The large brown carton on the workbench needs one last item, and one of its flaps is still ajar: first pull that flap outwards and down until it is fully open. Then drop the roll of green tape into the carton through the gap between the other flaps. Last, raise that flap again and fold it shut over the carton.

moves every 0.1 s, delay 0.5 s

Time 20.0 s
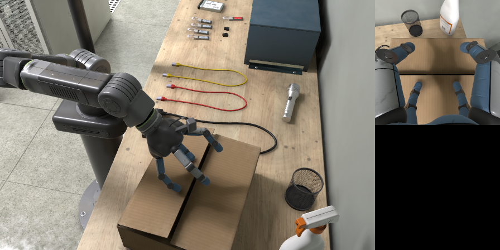C548 R505671368566571476429550451120t500432647i568500647m500568647r432501647e384642424

R500505500
R500503500
hold
hold
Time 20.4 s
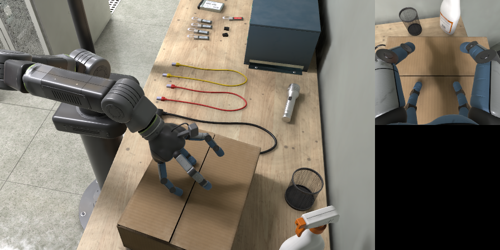C548 R506675367566571475429550451120t500432647i568500647m500568647r432501647e384643424

R495493502m500500499r499500499
R490483504
R481467507
R476457509
R471451510e485490518
R471450511
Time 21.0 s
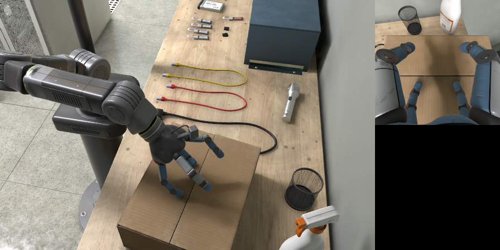C548 R506676367566571476428550451120t500432647i568500647m500568647r433500647e384644423

R475456510
R481465508
R488479505
hold
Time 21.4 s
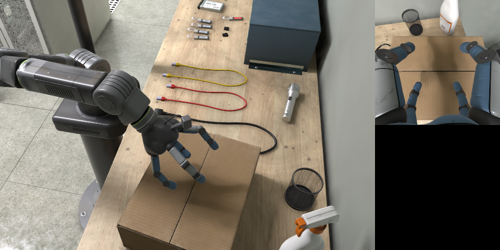C548 R501668369566571475428550451120t500432647i568500647m500568646r432500646e380642426

hold
hold
hold
hold
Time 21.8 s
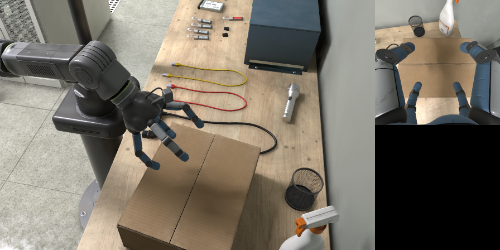C548 R493653372566571475429550451120t500432647i568500647m500568646r432500646e377639431

hold
hold
hold
hold
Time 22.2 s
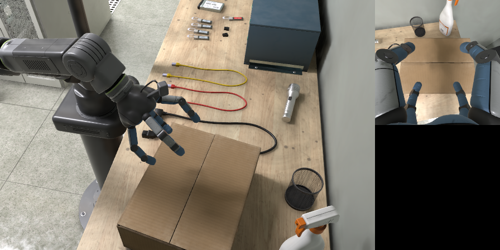C548 R491650373566571475428550451120t500432647i568500647m500568646r432500646e376639432

hold
hold
hold
hold
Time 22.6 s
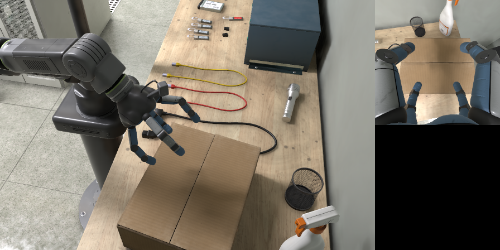C548 R491650373566571475429550451120t500432647i568500647m500568646r432500646e376639432

hold
hold
hold
hold
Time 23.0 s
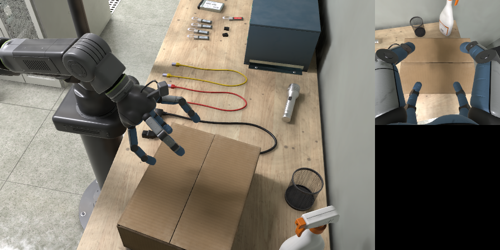C548 R491650373566571475429550451120t500432647i568500647m500568646r432500646e376639432

done
